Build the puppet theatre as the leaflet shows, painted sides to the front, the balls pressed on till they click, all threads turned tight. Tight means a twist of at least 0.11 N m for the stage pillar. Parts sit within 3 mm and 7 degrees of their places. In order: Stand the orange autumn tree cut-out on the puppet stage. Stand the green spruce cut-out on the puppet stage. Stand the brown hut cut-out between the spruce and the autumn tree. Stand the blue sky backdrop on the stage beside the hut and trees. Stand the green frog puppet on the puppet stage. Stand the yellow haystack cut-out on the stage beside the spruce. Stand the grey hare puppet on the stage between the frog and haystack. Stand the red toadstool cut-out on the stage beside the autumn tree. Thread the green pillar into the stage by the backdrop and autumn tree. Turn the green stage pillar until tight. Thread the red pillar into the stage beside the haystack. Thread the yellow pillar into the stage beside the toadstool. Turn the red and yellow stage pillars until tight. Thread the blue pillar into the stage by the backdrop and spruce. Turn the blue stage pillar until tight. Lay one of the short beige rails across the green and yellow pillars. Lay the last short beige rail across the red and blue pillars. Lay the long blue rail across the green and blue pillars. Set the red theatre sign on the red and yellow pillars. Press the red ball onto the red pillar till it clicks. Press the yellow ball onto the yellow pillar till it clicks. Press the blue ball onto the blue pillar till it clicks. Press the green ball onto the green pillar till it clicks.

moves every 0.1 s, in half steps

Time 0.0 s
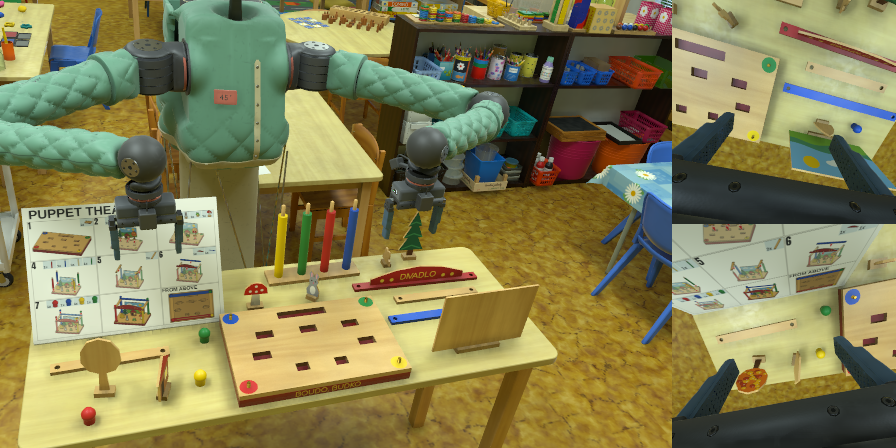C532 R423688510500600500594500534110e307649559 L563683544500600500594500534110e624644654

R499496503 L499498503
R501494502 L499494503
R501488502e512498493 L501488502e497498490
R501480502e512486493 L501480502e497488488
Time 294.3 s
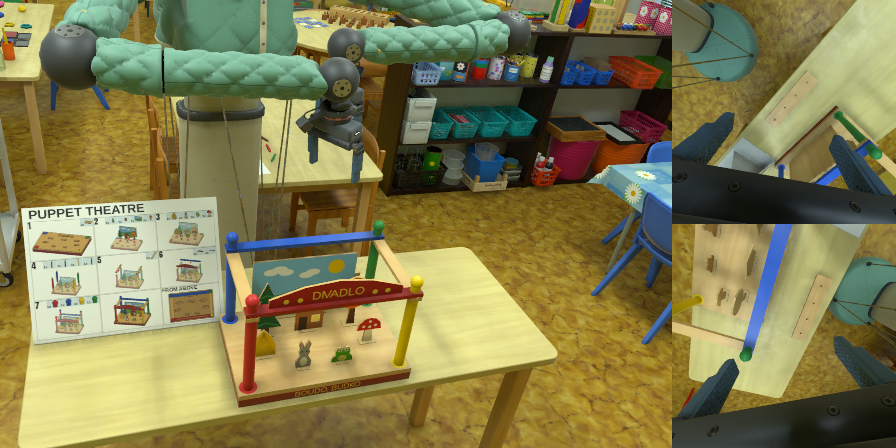C532 R516653555507599509423500564110e386594536 L517653607500600500571500430110e627591667

hold
hold
R498496501 L494498501
hold
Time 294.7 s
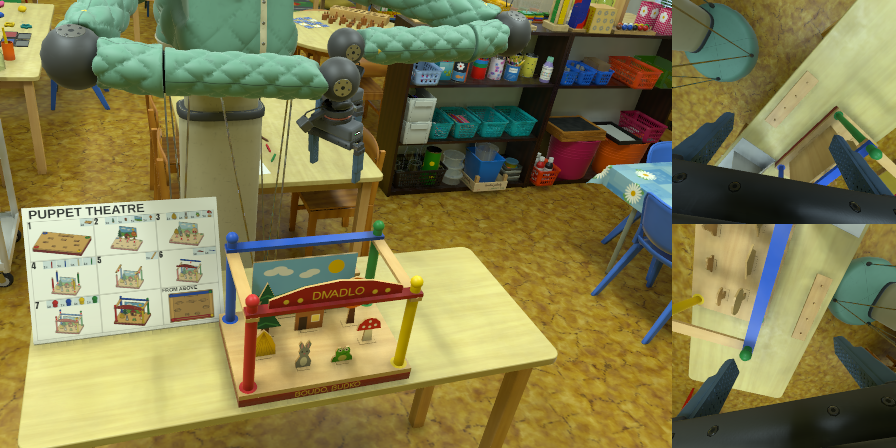C532 R516653555507599509423500564110e387594536 L517653607500600500571500430110e627591667

hold
hold
hold
hold
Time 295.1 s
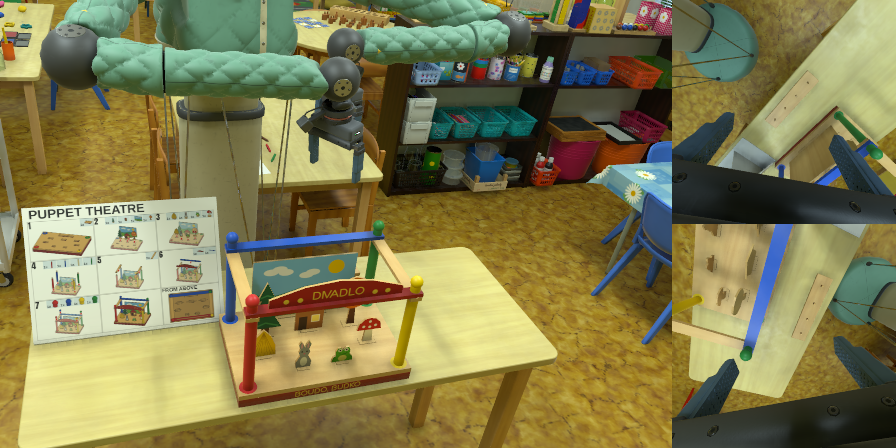C532 R516653555507599509423500564110e387594536 L517653607500600500571500430110e627591667

hold
hold
hold
hold
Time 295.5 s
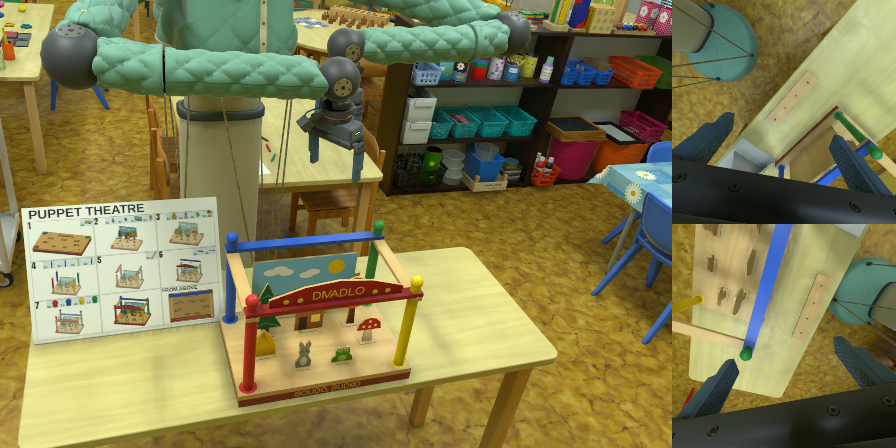C532 R516653555507599509423500564110e387594536 L517653607500600500571500430110e627591667

done
